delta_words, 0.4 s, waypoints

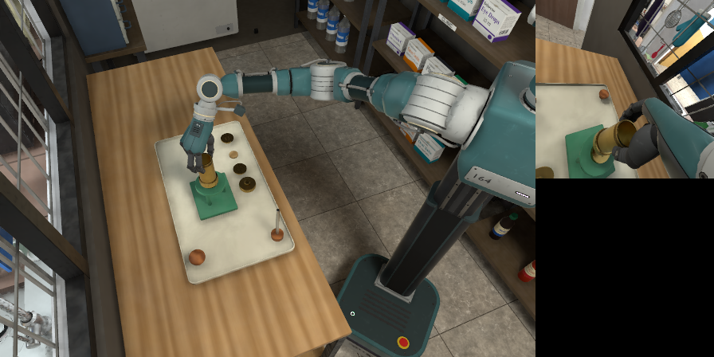R -193 859 694, 1 100 -1, -45 0 -89, 42, tips 14 18 124, 24 74 125, 6 75 125, -10 42 56, -22 42 51. Base. Camera 1861, -1 81 59, 100 1 0

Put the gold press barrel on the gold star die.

R left 4 down 8 away 4 tipaway 0 close 15t503529492i498485496m500485495r500500500l501499501 B500500500
